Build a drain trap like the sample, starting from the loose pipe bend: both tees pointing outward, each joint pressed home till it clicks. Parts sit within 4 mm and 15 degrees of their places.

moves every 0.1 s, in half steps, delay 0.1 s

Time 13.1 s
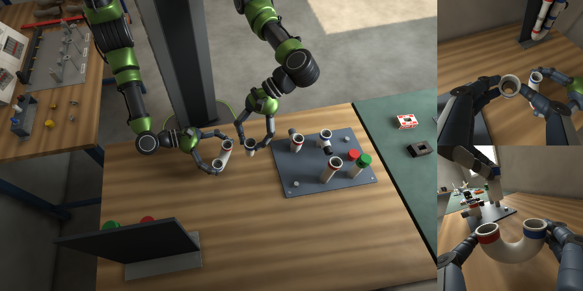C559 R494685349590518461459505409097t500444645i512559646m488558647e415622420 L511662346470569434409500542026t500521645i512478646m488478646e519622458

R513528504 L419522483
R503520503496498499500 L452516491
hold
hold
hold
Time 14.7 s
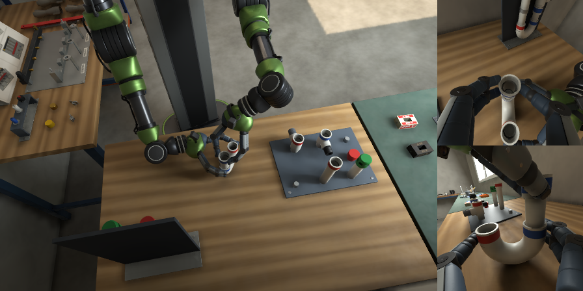C559 R497689350593511464463501407097t500444645i512559646m488558647e420620409 L495672342465569436412498547026t500521645i512478646m488479646e517621453

hold
hold
L499506502
L499512502t500486495i500514495m500512496
L499512502t500495499i500505499m500504499
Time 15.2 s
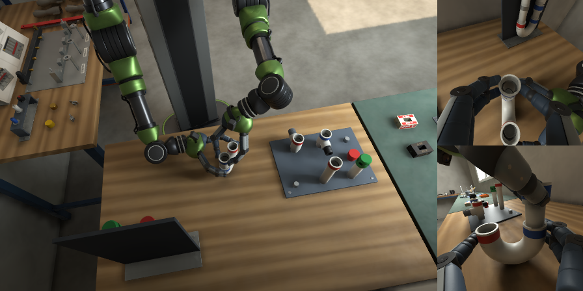C559 R497689350593511464463501407097t500444645i512559646m488558647e420620409 L495673342465569436412498547026t500522645i512478646m488479646e517621453

Lt500501500i500499500m500499500
Lt500502500i500498500m500498500
Lt500503500i500497500m500497500
Lt500504500i500496500m500496500
Lt500505500i500495500m500495500
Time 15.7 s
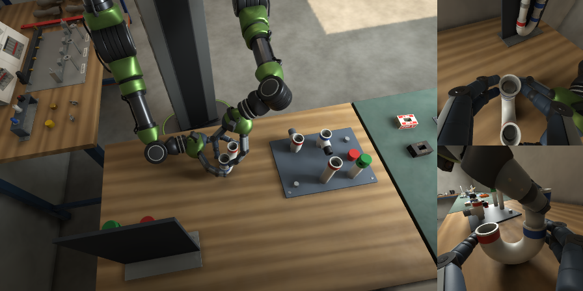C559 R497689350593511464463501407097t500444645i512559646m488558647e420620409 L495675342465569436412498547032t500525645i512475647m488476646e517621453

hold
Li500498500
hold
L499498502t500505500i500496500m500495500
L499494502506498500500t500513500i500488500m500488500
L498490499513496498500m500488500
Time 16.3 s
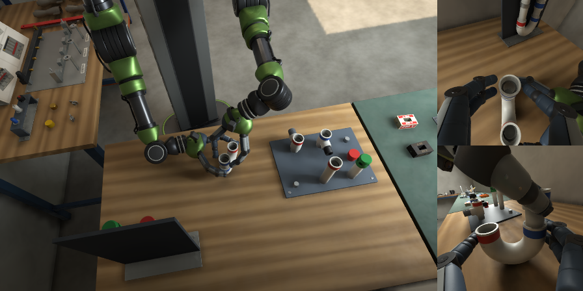C559 R497689350593511464463501407097t500444645i512559646m488558647e420620409 L495675342465569437412498547045t500531645i512470647m488470646e517621453

L498484499523492493500
L496480499531488489500
L496476499536484486500
L497474497540484487500
L497474497542484488500
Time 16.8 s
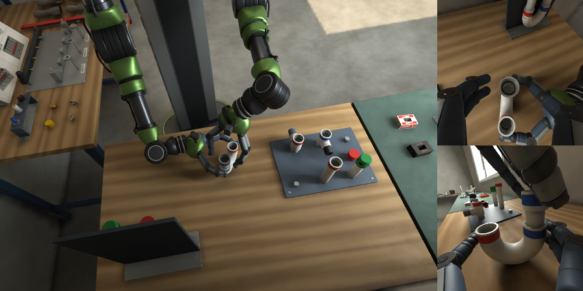C559 R497689350593511464463501407097t500444645i512559646m488558647e420620409 L495672341474582449408495539066t500542645i512460647m488459646e516620449

L499474497542484488500
L494476498540484486500
L490478499540484486500
L477482499542484486500
L464486501542484488500
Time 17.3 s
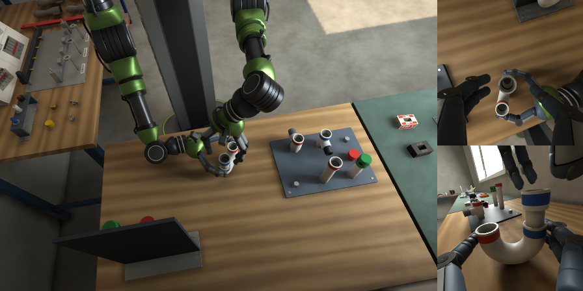C559 R498689350593511464463501407097t500444645i512559646m488558647e420620409 L494667341487596474404494526066t500542645i512460647m488459646e515616439

L455492502540484487500
L453496504535486488500
L461510504526490491500
L473522504516494495500
L488532505
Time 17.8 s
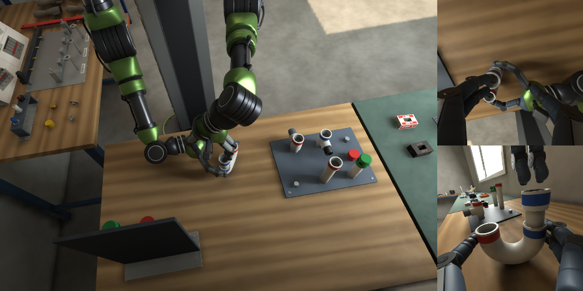C559 R497689350593511464463501407097t500444645i512559646m488558647e420620409 L486667342496600498401496515066t500542645i512460647m488459646e511610427

L495536503
L498544506
L500552506
L501550509m500500502
Li500497502m500499504
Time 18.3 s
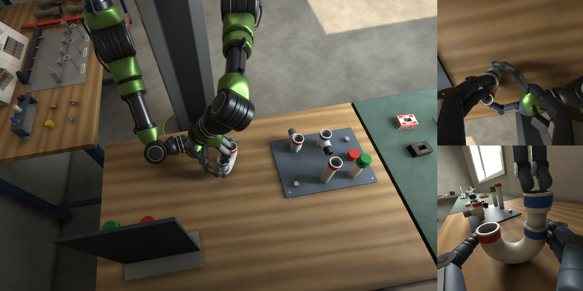C559 R497689350592511464463504407097t500446645i512560646m488559646e420620408 L484670341500600499401500514064t500542645i512461645m488460643e509609425

L503544511m500498505
Li500496503
Li500495503m500497506
Li500495503m500497506
L503532516
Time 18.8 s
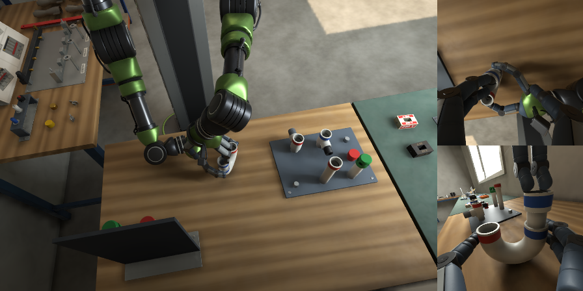C559 R497689349593511464463505407097t500446645i512560646m488559646e420619407 L484670340502600499401502514065t500542645i512460646m488459644e509608424

L503514516i500496502m500498506
L510492516t500495500i500504500m500505502
L518468516500500513500i500506499
L541462524491496510500t500495500i500510498m500509499
L574470536477490505500t500495500i500505499m500505499
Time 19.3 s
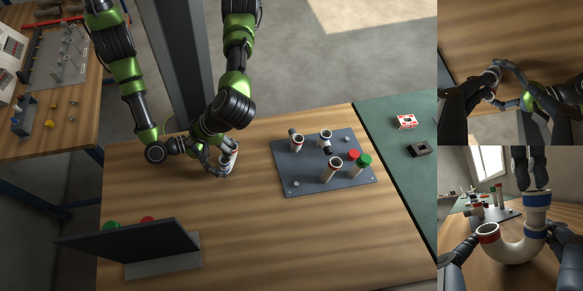C559 R498689350593511464463503407097t500446645i512560646m488559646e420620409 L486668342499600500401499514060t500538645i512462647m488461647e509610426

L603492552468486500500t500500501i500501500m500501500
L622506560465482499500t500494500i500504500m500504500
L626512559463482497500t500498500i500502500m500502500
L626514559461482496500t500492498i500506499m500506499
L624516559462482494500t500501500i500500501m500501500
